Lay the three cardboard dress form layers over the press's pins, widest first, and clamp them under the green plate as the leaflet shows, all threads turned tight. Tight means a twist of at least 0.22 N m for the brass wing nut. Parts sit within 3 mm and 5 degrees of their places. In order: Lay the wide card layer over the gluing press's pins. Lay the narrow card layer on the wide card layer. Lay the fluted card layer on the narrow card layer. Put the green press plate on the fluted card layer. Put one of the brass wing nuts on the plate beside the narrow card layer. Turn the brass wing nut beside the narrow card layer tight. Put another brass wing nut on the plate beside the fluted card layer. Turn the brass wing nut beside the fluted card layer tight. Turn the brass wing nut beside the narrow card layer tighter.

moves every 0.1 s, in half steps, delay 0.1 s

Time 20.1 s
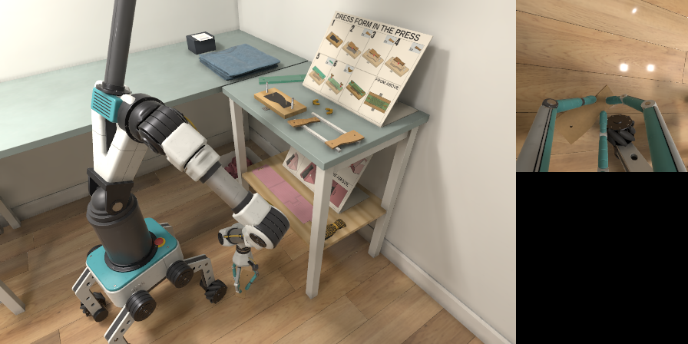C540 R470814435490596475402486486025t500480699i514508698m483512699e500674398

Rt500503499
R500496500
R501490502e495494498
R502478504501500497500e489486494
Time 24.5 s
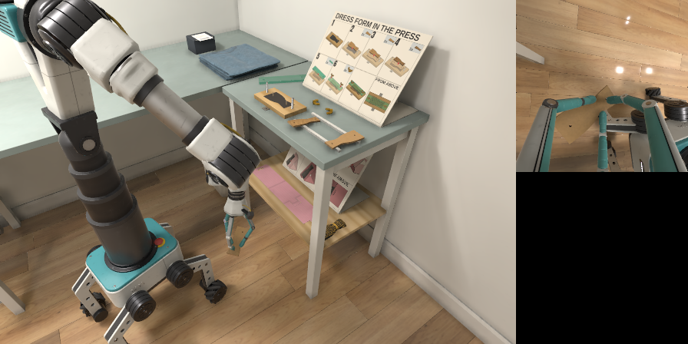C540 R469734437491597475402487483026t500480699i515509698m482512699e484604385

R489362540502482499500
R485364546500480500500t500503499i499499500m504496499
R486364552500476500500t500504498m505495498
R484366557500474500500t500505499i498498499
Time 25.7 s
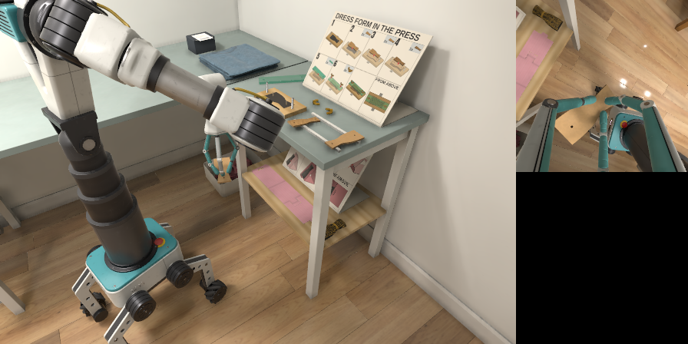C540 R462671466504597477420489441023t500480699i512507697m484513699e497589402

R475382583497464499500e538420616
R476382585497462497500e540388626
R476384585497462497500m502496499e532370628
R476384585495460498500e521354626
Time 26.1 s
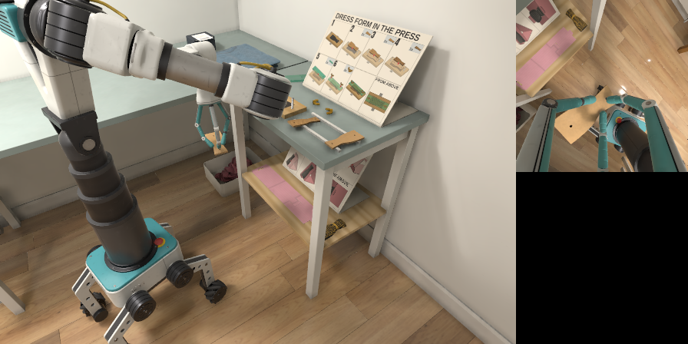C540 R459652480510597478434490425026t500480699i515508698m483512699e503574424

R474386586495460498500e506348622
R473388588495460498500e490350616
R475392587495460498500e477366602
R477406578495466498500e473400582
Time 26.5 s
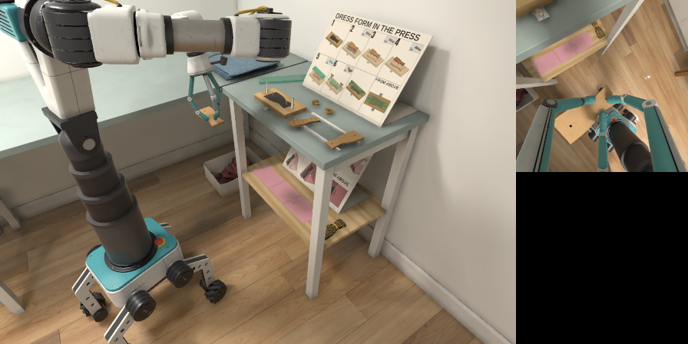C540 R455631497518596478456488411026t500480699i515508698m483512699e502549445

R481424561496472500500e474422560
R486452539e481452537
R493474518498492501500e491472515
hold
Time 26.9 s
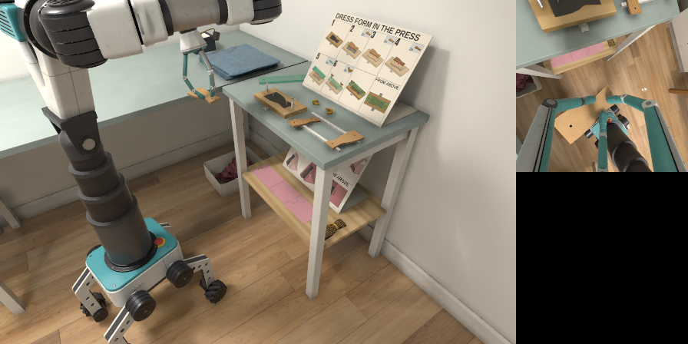C540 R453621505521595478467486407026t500480699i515508698m483512699e498538453

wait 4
R496498500
hold
hold
B503500498
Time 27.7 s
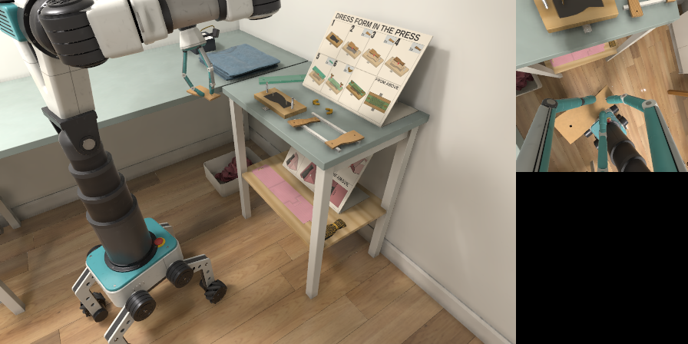C540 R453621505521595478468486406026t500480699i515508698m483512699e498538453

B512498494
B524496488
B537494482
R503500501500500500500 B547493476
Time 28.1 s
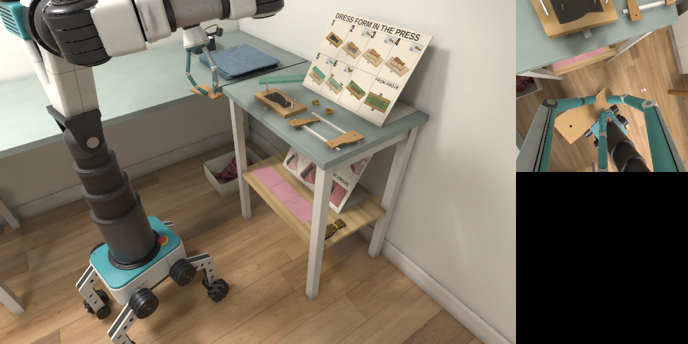C540 R460621507520595478465486407026t500480699i515508698m483512699e507538455

B555491472
B559490470
B561490469
B561491470
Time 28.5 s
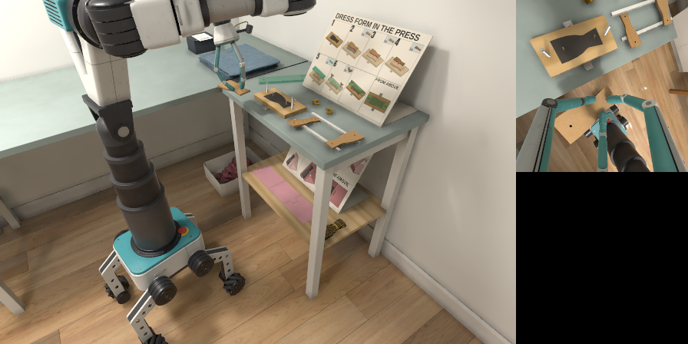C540 R490621515518595476456486411026t500480699i515508698m483512699e528538457

B557491472
B550492475
B541494479
B530496485
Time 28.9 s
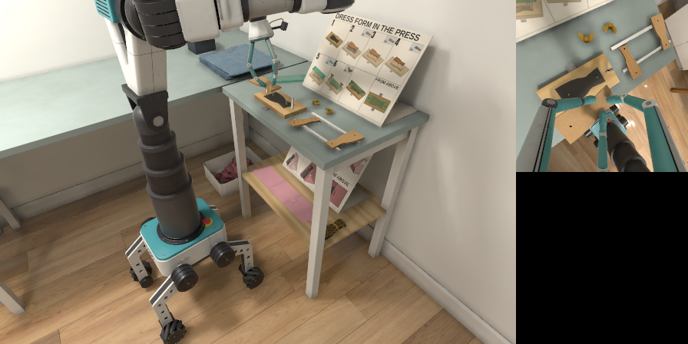C540 R512621519516595475450486415026t500480699i515508698m483512699e547538459

B517497492
hold
hold
hold
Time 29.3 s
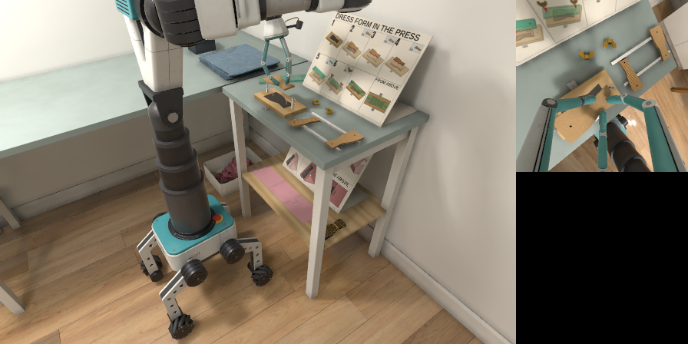C540 R518621520516595475448486416026t500480699i515508698m483512699e551538460

hold
hold
R497498499
hold
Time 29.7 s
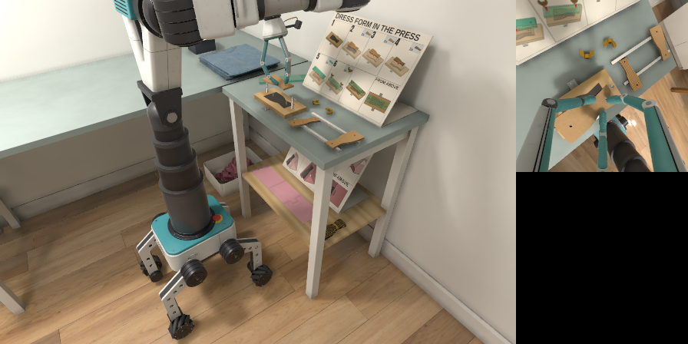C540 R518621520516595475448486416026t500480699i515508698m483512699e551538459

hold
R501518502503502501500
R505538502503504503500
R505552502503504503500
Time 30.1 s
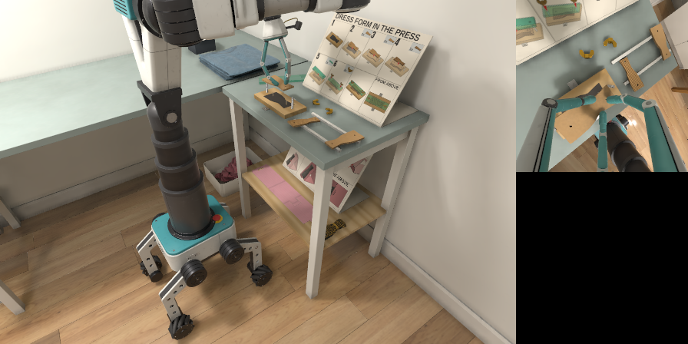C540 R518624520515596475448486416026t500480699i515508698m483512699e551540459

R503552503
R499542503
R498530501
R497518499
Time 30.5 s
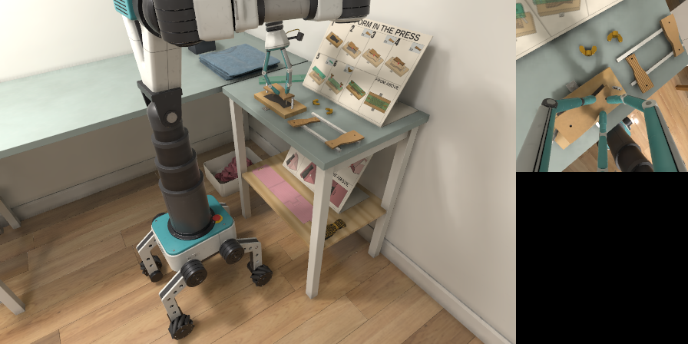C540 R519632520514596476447487416026t500480699i515508698m483512699e551545458

hold
hold
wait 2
R496500502501500502500
R496504502
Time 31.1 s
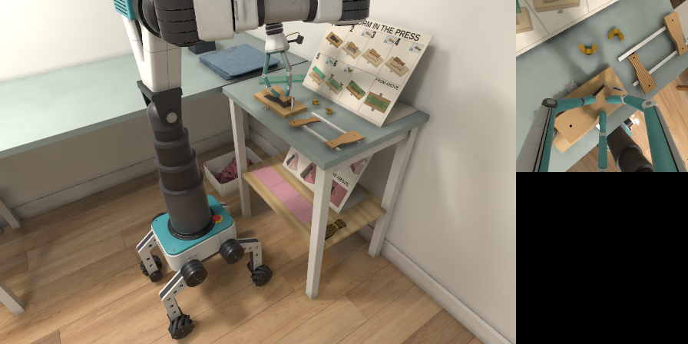C540 R519633520514596476447487416026t500480699i515508698m483512699e551546458

R496506502
R498512501
R498516501
R498520501
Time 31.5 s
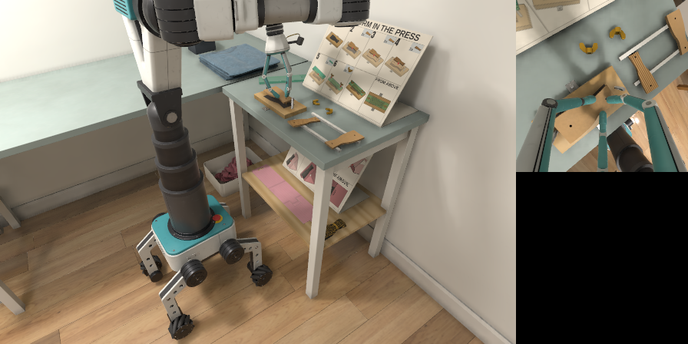C540 R519635520513596476447487416026t500480699i515508698m483512699e551547458

R496522502
hold
R497508499
hold
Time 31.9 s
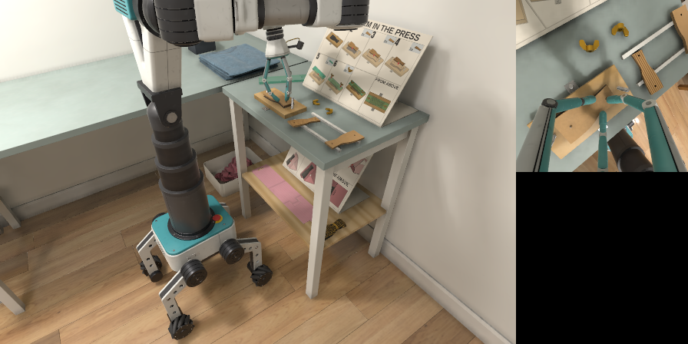C540 R519638520513596476447486416026t500480699i515508698m483512699e551549458

hold
R498500501t500503500i499500500m503496499
Rt500504499i498499499m504495498
Rt500503499i499500500m503496498
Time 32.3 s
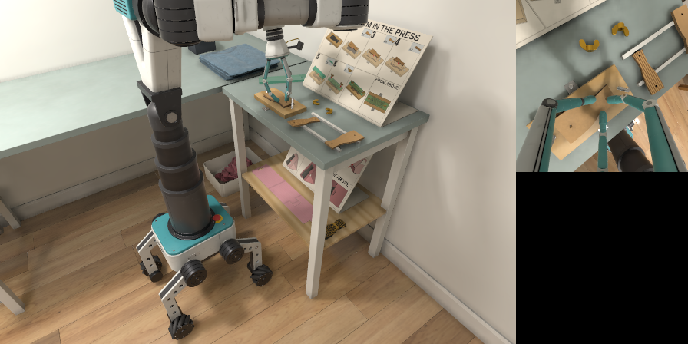C540 R519638520513596476447487416026t500480699i515509697m483512699e551549458

Rt500498500i504502501m498499500
Rt500492501i509505502m493502501
Rt500490501i511506502m491503501
Ri508505501
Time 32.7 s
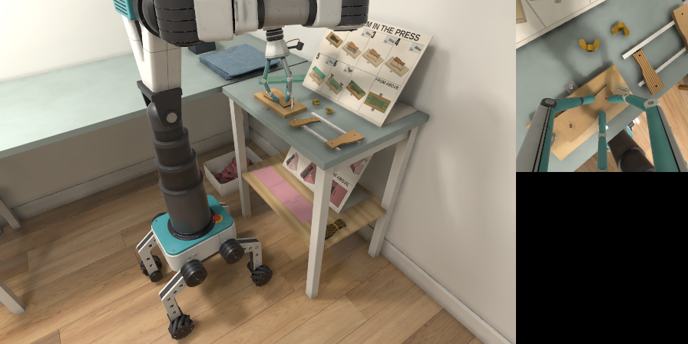C540 R519638520513596476447486416040t500473700i522513699m477514699e551549458

hold
Ri501501500
hold
R497472499
R498428501
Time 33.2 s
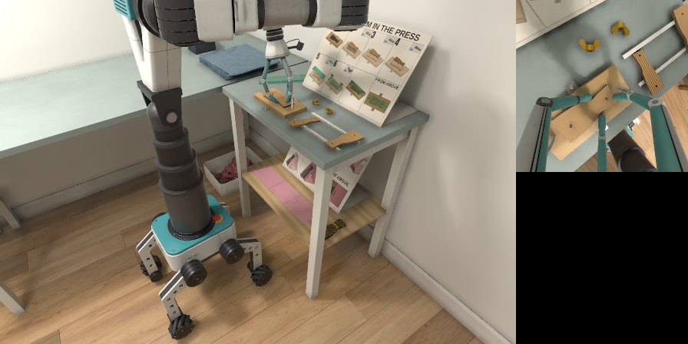C540 R519637520513596476447486416047t500470700i526515699m474515700e551549458

R512404482505518496500t500495500i505503500m495503500e508442464
R535410450512546493500t500489500i510505500m490505500e515446410
R564440413517576488500t500489500i510505500m490505500e519466354
R587468385523598488500e510488314
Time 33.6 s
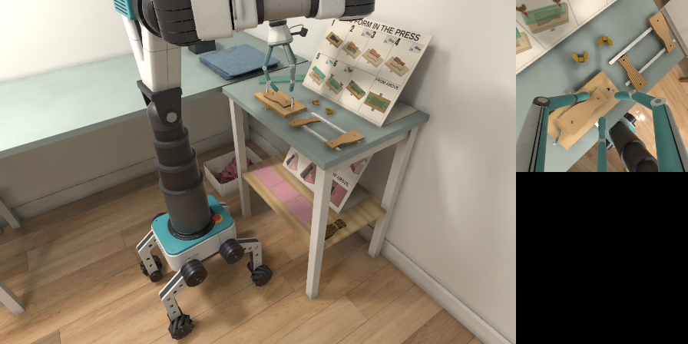C540 R526623511511597480425495434069t500459700i535520699m465520700e553540446

R599486369523608488500e496502292
R603494363524614490500i501501500m499501500e475508290
R603496361520614491500
R602498363519614494500
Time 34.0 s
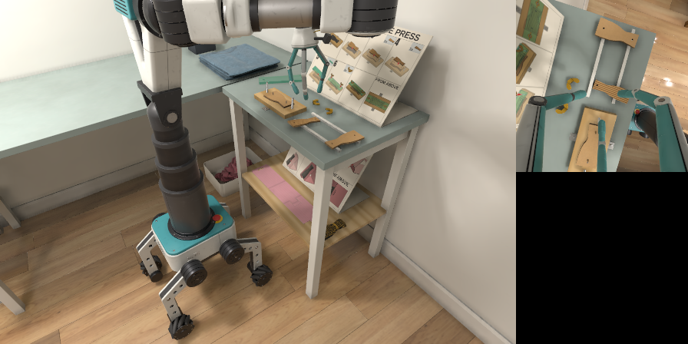C540 R544622489506599488400505494071t500458700i536521699m463521700e551541411

R602500363517614495500
R602502365518616496500
R594524376515614500500
R576558399514608502500
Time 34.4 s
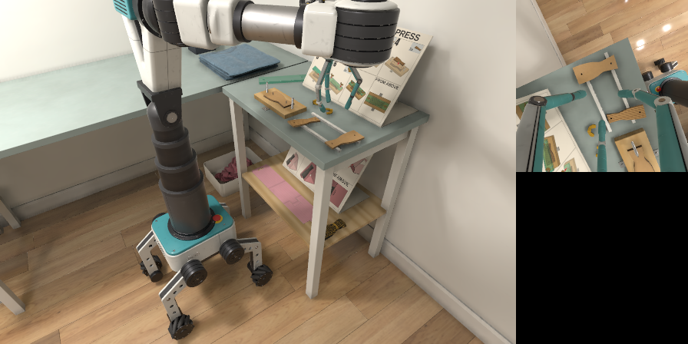C540 R560625468501600497419503558071t500458700i537521699m463521700e539544384

R551568432510584502500
R525550463504550500500
hold
hold
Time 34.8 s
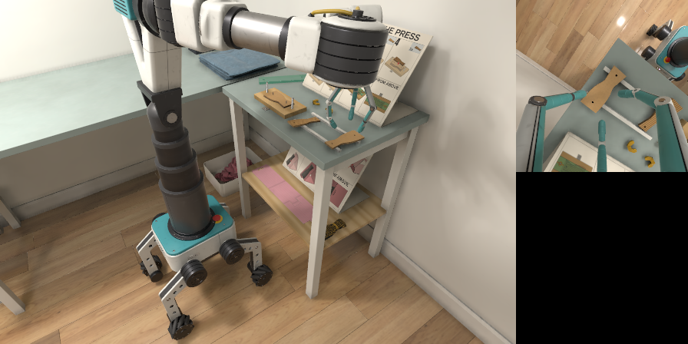C540 R565633461499600500439500579071t500458700i537521699m463521700e534546376

hold
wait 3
R497496503
hold
hold
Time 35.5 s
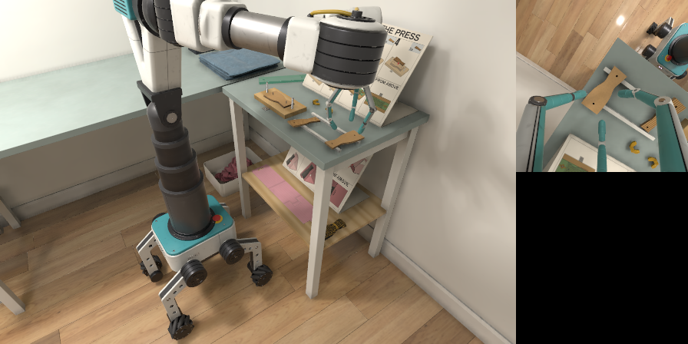C540 R565633461500600500439500579071t500458700i537521699m463521700e534546376

hold
R500522500502502499500
R501544502
R501554502e505506507
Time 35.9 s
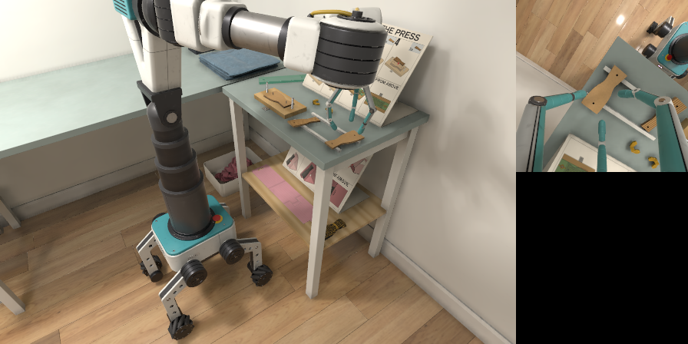C540 R565637462500600500440500580071t500458700i537521699m463521700e534547377

R501544502e505504507
R500528500
R497516499
R496508500
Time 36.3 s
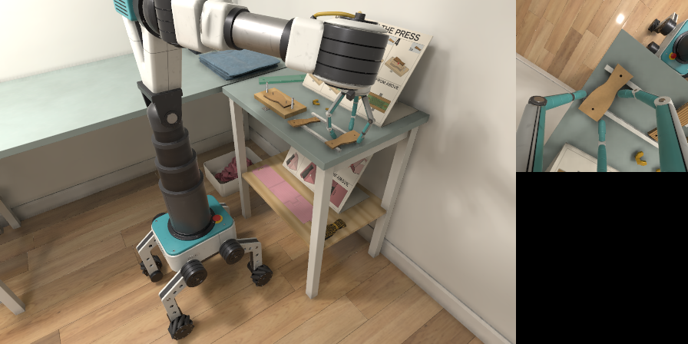C540 R566642462500600500440500580071t500458700i537521699m463521700e535548378

Rt500503500i498499500m502499500
Rt500509500i493496500m507496500
R498498501t500501500i498499500m502499500
Rt500506499i492496499m508496499
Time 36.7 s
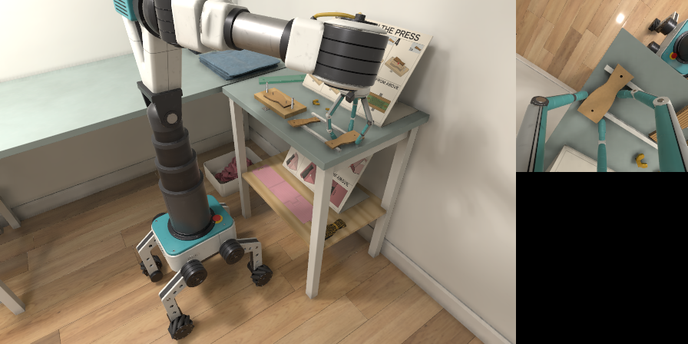C540 R566643462500600500440500580063t500462700i533519699m467519700e535548378

R498494501t500508498i490494498m510493498
R498474501t500510498i489494498m511493498
R496450502500498500500t500510498i492493498m508493498
R492426506500486500500t500511498i496492499m504494499
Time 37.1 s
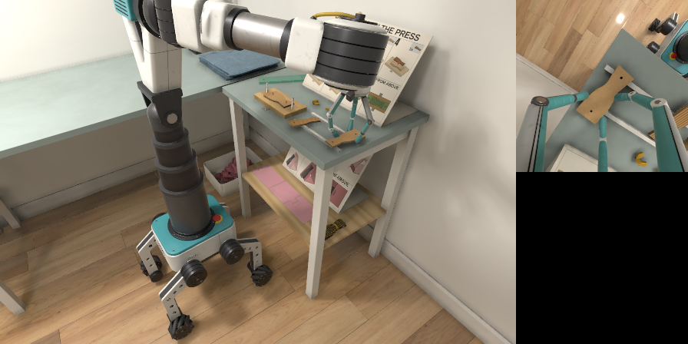C540 R566638462500600501439500579053t500464699i526518698m475518698e535547377

R485414515500470500500t500510498
R464408542500450500500i498491499m502493499
R442414572499436498500
R419440599499428498500
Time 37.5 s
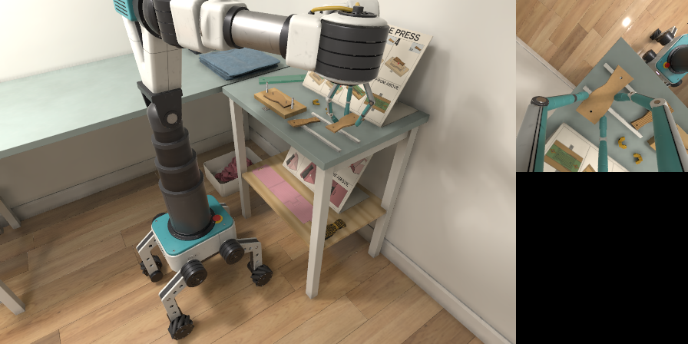C540 R561626467500600501422500563053t500463699i527517699m474517698e536544379

R407468615499424498500t500510499m501493500e552486584
R396488622498422501500e557490599
R395494625500424500500e555492616
R394496627500424500500i498491499m501493499e552496623
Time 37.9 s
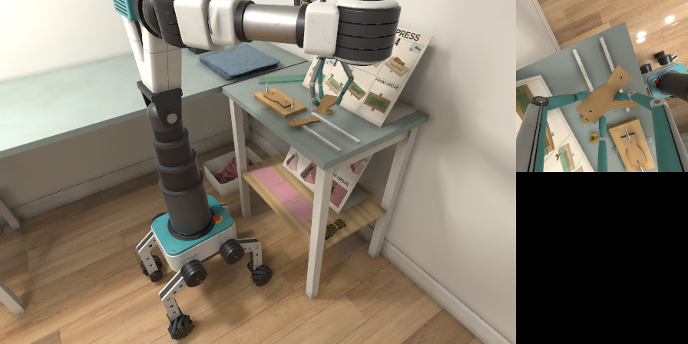C540 R545622487501600500403501523054t500463699i527517699m474516699e546542396

R394498627502424499500e544496636
R394498627500424500500
R394498626500424500500
R394500626500424500500i497493499m499493499
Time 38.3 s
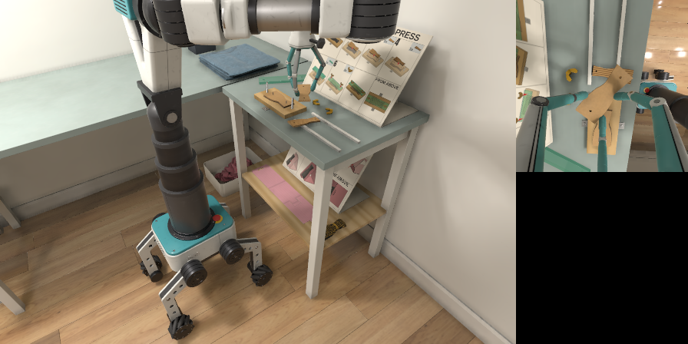C540 R528622509501600500402501479054t500462700i528516699m474516699e553541422

R398504621502426499500e507502650
R413516604502434499500
R431532581502446499500
R456558548502466499500
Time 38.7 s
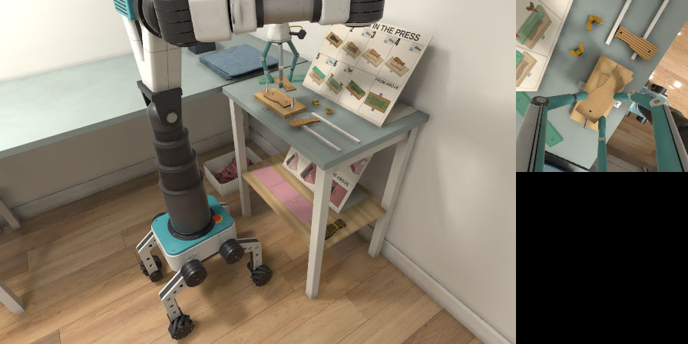C540 R512626528502600500420502440054t500462700i527516699m473516699e554542446

R477576523502482499500
R492562506
R498534501
hold
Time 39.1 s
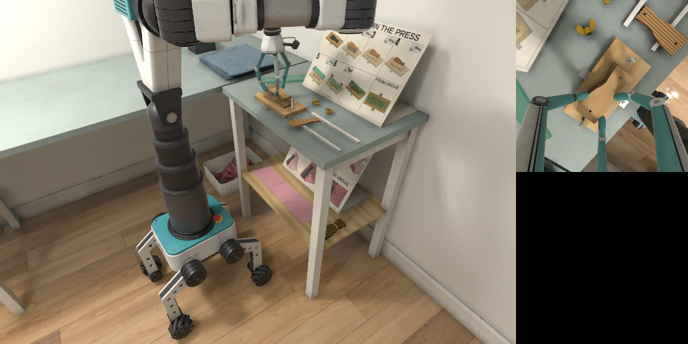C540 R511635530502600501423502436054t500462700i527516699m473516699e553549450

hold
hold
R498500496500494500500
R498502495501490502500
R498506495501490502500
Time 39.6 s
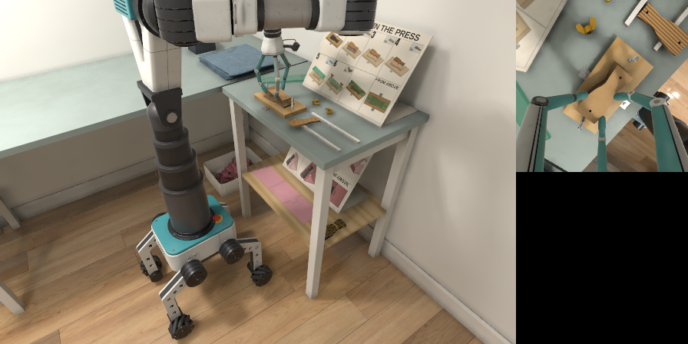C540 R511635530502600501424502435054t500462700i527516699m473516699e553549449

R498508496
R499512498
R498514501
R498512501
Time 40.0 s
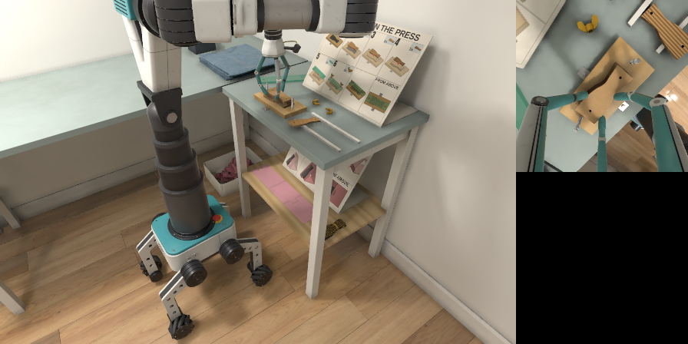C540 R511637529501600502426502432054t500462700i527516699m473516699e553551448

hold
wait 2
Rt500509498i498494499m500495499
Rt500503500i499498500m500498500
Rt500499500i501500500m499500500
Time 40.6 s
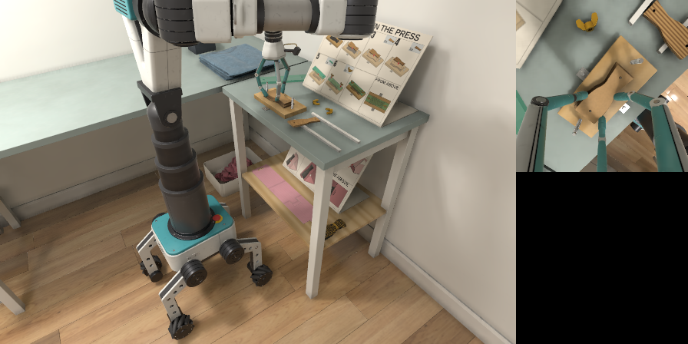C540 R511638529501600502426502432055t500462699i527516699m473516699e553551448

Rt500499500i502501500m499501500
Rt500498500m498501500
Rt500498500i503501500m497501500
Rt500496500i506502500m494503500
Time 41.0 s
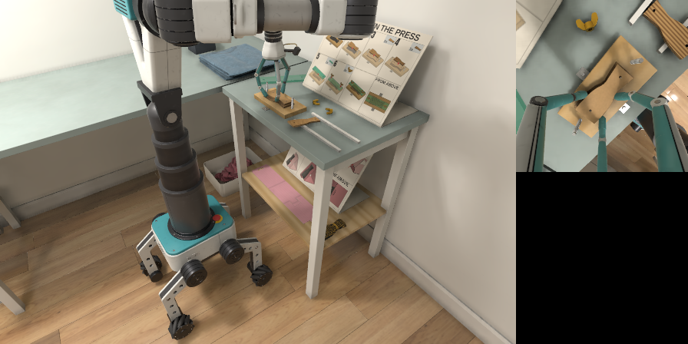C540 R511638529501600502426502432060t500459700i529518699m471517699e553551448

Rt500497500i506503501m494503501
Rt500500499m495503501
Rt500502500
R496494502i501500500
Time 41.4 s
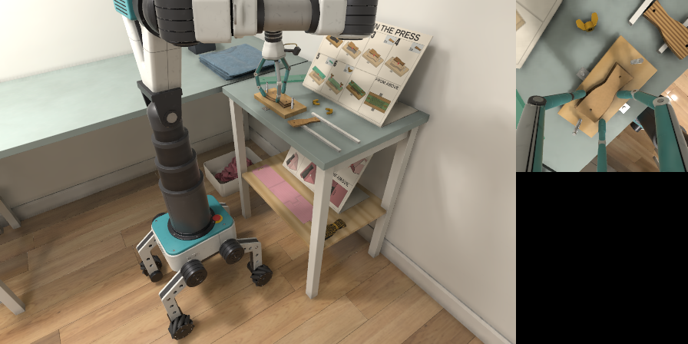C540 R511638529501600502426502432069t500458699i535521700m465521700e553551448

R496474502m499500500
R500456496500502500500t500502500i498498500m503498500
R517458469496514502500t500505500i496497500m504497500
R538476433493530505500t500505500m505497500e507480421
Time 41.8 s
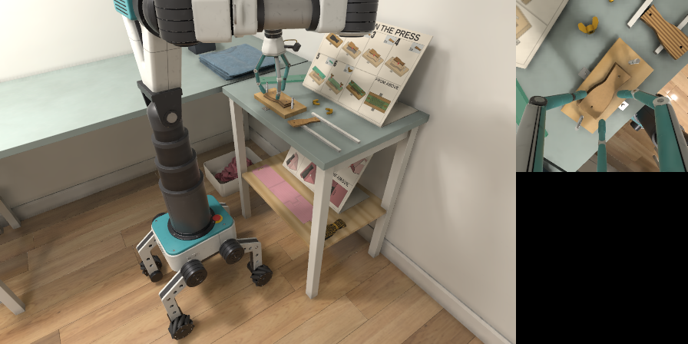C540 R511633528501600501425501434065t500460700i534519700m467519700e553548446

R560490397492546506500t500501500i499500500m501499500e505486378
R572496372489556509500t500505499i493496499m507496499e497488355
R580498360486562508500t500502500i498499500m501500500
R581498357486564508500t500506499i494496499m507496499
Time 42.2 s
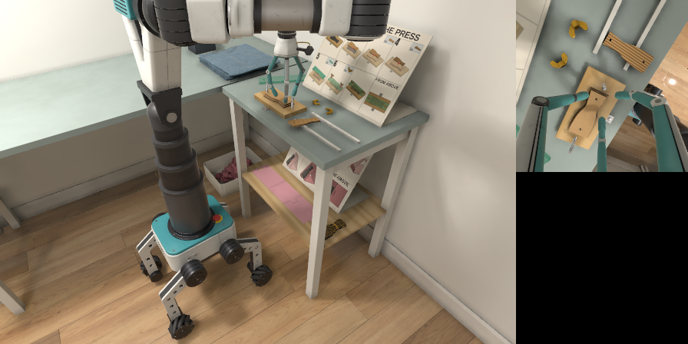C540 R525632505495600496407494464053t500466699i528516699m472516699e553546424

R574498371485560506500t500499500i502501500m498501500
R563498389486550504500t500499500m498501500
R540498428490532502500
R518498466494516501500
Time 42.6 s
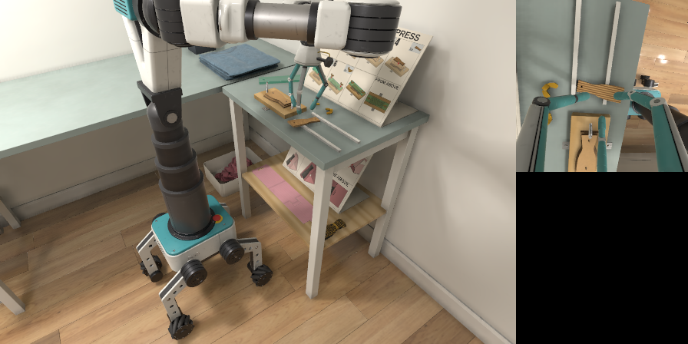C540 R534632488490599492401490489055t500465699i529517699m471517699e549546404

hold
hold
R498496501
hold
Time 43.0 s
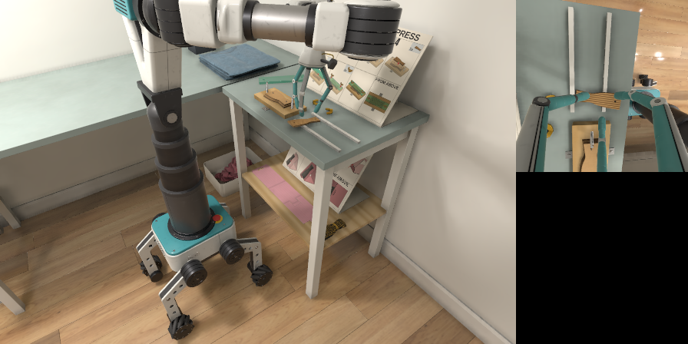C540 R535632487490599491401489491056t500465699i530517699m470517699e549546404

R500512500
R501536502e500512500
R501552502e501518502
R498550501
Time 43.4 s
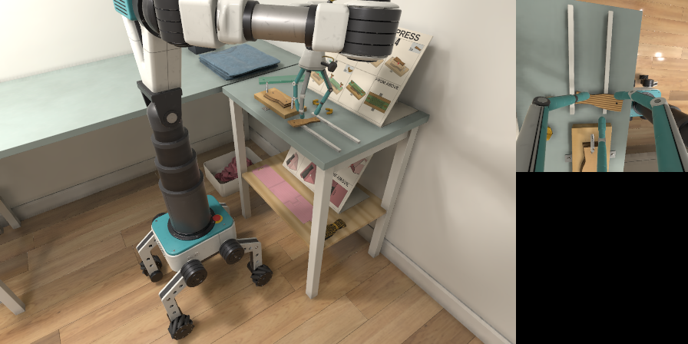C540 R535638487490599491401489491056t500465699i530517699m470517699e549547404

R496538500
R495524498
R496514500
hold
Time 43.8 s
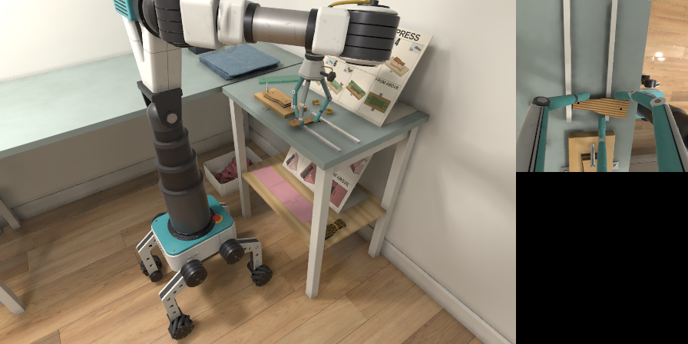C540 R535643487490599491401489491056t500465699i530517699m470517699e549550405

Rt500505500i496498500m505497500
Rt500511500i491495500m509495500
Rt500502500i496498500m504498500
Rt500505499i491495498m508495498
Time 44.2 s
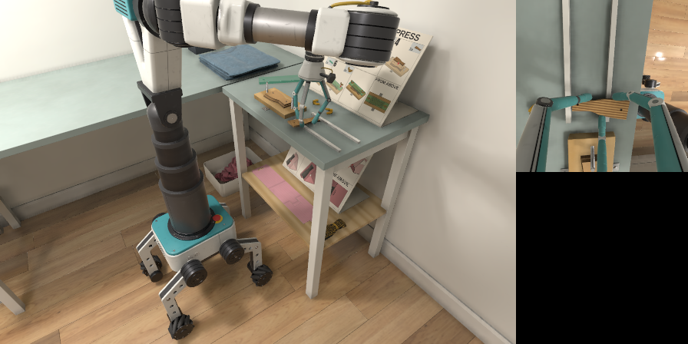C540 R535643487490599491401489491044t500473699i525514699m475514700e549550405

Rt500505498i490495497m510494497
Rt500508498i489495497m512494497
R497472499
R497428499t500503500m513495497
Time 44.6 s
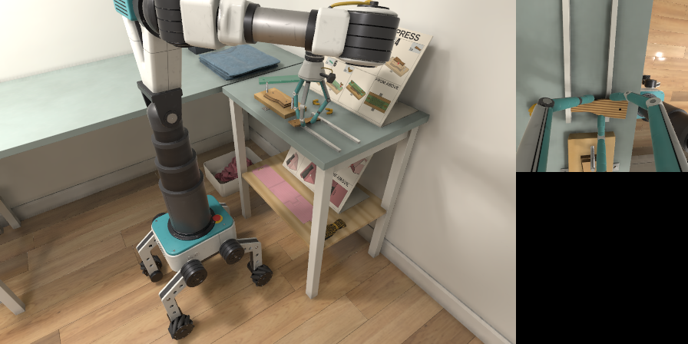C540 R535642487490599491401489491039t500476698i523510698m475513699e549550405

R489402516499518498500i490499498
R472406541499552492500e508462523
R453434571499586487500m512495497e517470558
R439462599498612486500e524482590
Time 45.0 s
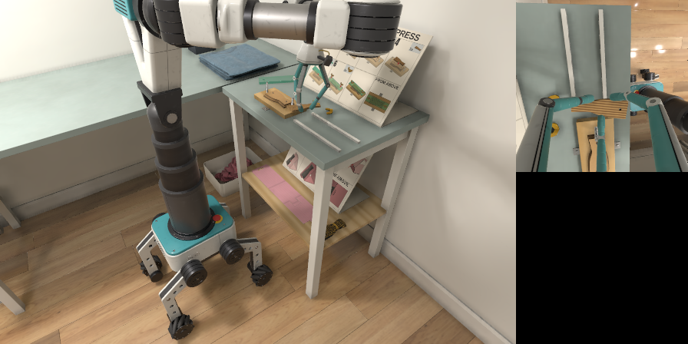C540 R532628492492599493401493515039t500476698i523511698m475513699e550543408

R428484615500626485500i490500498m512496497e525494611
R425494623502632484500e521502626
R423496623504632485500e513506630
R427498617508626488500e505510625
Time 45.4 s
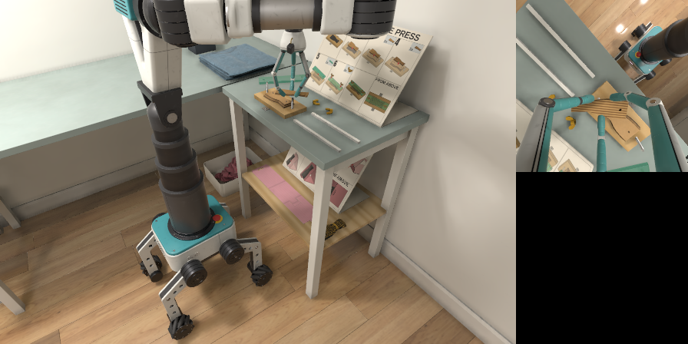C540 R521626512498600497437501578039t500476698i523511698m475513699e554543430

R436506603509610491500i490500498e498518606
R457538567507574495500e496534570
R477562532504540498500e497544532
R491556509m513496497
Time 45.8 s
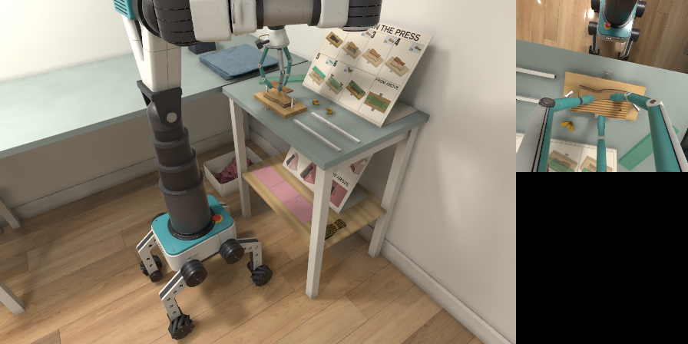C540 R513631526502600500482500598039t500476698i522512698m474513699e553547445

R496530500502504499500i490500498
R498508501
hold
hold
